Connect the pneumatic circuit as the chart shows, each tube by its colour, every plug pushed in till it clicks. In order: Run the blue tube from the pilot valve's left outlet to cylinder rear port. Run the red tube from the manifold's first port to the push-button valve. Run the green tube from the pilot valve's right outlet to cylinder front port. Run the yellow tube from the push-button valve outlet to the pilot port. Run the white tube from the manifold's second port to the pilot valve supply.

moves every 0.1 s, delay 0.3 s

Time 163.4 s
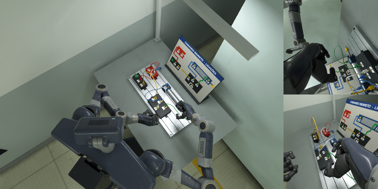C567 R542783335433574509512499599022t517522607i517573607m506544574r490540566l479540559e569763232 L506790335559548564427499568021t516478606i517427607m507457574r490460566l478461559e416793378

R501499495
hold
hold
hold
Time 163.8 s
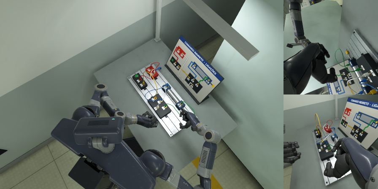C567 R545783323433574506508499600022t517522607i517573607m506544574r490540566l479540559e563766221 L505790332562548562430499571021t516478606i517427607m507457574r490460566l478461559e415792378

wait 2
R498500500 L498500499
L497500499
R498500500
hold
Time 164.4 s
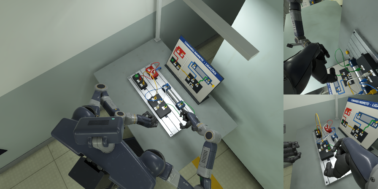C567 R545783324433574506508500600022t517522607i517573607m506544574r490540566l479540559e563766221 L505790332562548562430499571021t516478606i517427607m507457574r490460566l478461559e415792378

hold
R499497499
R501495496500499500500
R506494486500496500500
R512494475500494500500
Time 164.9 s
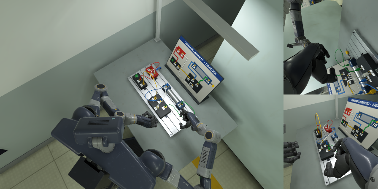C567 R545783324433574506508499600022t517522607i517573607m506544574r490540566l479540559e563766221 L505790332562548562430499571021t516478606i517427607m507457574r490460566l478461559e414792378

R519495462500491500500e493499488
R523498452500488500500e492499487
R523499452500488500500e493498489
R520499459500489500500e496497493
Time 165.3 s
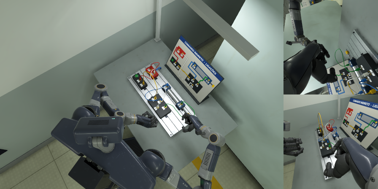C567 R548780316432574501501499600022t517522607i517573607m506544574r490540566l479540559e562767219 L505790332562548562430499571021t516478606i517427607m507457574r490460566l478461559e414792378

R513499474499492500500
R506500487499496500500
R501499495
R499499498
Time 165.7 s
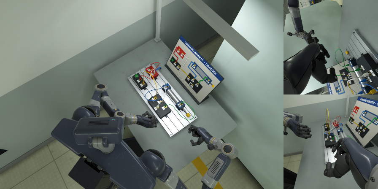C567 R558780296433574491485499599022t517522607i517573607m506544574r490540566l479540559e558766214 L505790332562548562430499571021t516478606i517427607m507457574r490460566l478461559e415793378

hold
hold
hold
hold
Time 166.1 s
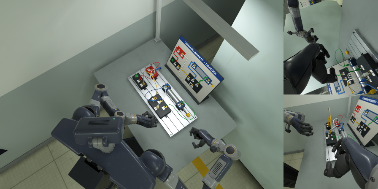C567 R559780294433573489483499599022t517522607i517573607m506544574r490540566l479540559e558766214 L505790332562548562430499571021t516478606i517427607m507457574r490460566l478461559e415793378

hold
hold
hold
hold
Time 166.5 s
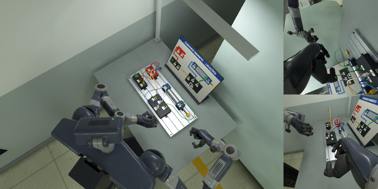C567 R559780294433573489483500599022t517522607i517573607m506544574r490540566l479540559e558766214 L505790332562548562430499571021t516478606i517427607m507457574r490460566l478461559e415793378

hold
hold
hold
hold
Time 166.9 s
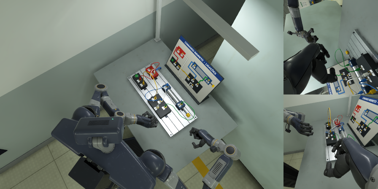C567 R559780294433573489483500599022t517522607i517573607m506544574r490540566l479540559e558766214 L505790332562548562430499571021t516478606i517427607m507457574r490460566l478461559e415793378

done
